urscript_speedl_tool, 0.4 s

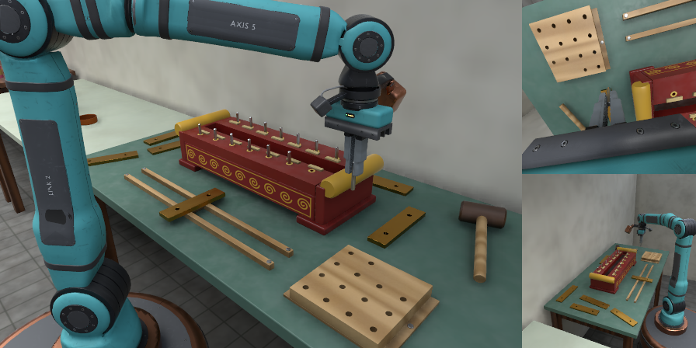R 164 327 694, 0 100 -1, -69 0 72, 7. Camera 1280, -1 43 90, 100 3 0

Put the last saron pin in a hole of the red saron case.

speedl(in_tool([-0.093, 0.210, 0.004, 0.00, 0.00, 0.00]), a=5)
rq_move(255)
